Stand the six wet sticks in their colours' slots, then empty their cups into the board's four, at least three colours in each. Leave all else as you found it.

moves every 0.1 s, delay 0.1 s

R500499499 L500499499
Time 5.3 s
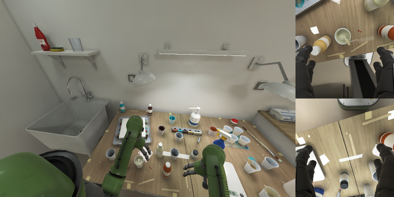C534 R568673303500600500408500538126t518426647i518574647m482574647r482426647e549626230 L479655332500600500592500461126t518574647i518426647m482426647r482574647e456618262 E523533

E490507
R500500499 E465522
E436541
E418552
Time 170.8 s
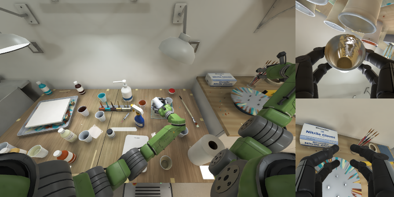C548 R669580377536550579588453490022t518481646i518519646m482519646r482481646e593581282 L514648370461530587420535452049t518533646i518468647m482470646r482530646e478627267 E500548

hold
hold
hold
hold
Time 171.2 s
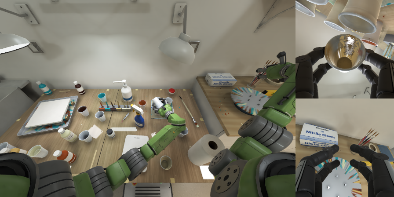C548 R669580377536550579588453490022t518481646i518519646m482519646r482481646e593581282 L514648370461530587420535452049t518533646i518468647m482470646r482530646e478627267 E500548

hold
hold
hold
hold
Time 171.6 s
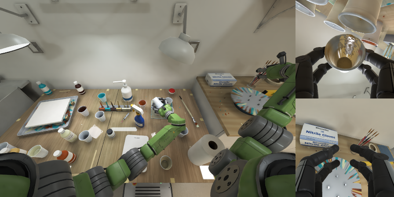C548 R669580377536550579588453490022t518481646i518519646m482519646r482481646e593581282 L514648370461530587420535452049t518533646i518468647m482470646r482530646e478627267 E500548

hold
hold
hold
hold
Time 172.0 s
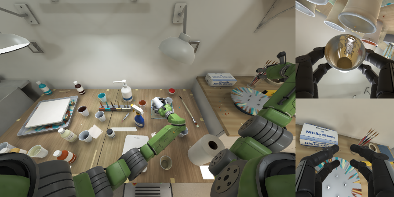C548 R669580377536550579588453490022t518481646i518519646m482519646r482481646e593581282 L514648370461530587420535452049t518533646i518468647m482470646r482530646e478627267 E500548

hold
hold
hold
hold
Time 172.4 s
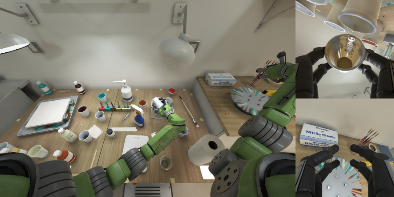C548 R669580377536550579588453490022t518481646i518519646m482519646r482481646e593581282 L514648370461530587420535452049t518533646i518468647m482470646r482530646e478627267 E500548

hold
hold
hold
hold
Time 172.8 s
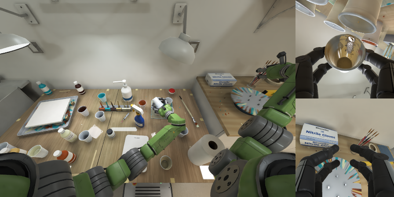C548 R669580377536550579588453490022t518481646i518519646m482519646r482481646e593581282 L514648370461530587420535452049t518533646i518468647m482470646r482530646e478627267 E500548

hold
L496499501495501495500
L493500504489501488500
L491500507484501483500
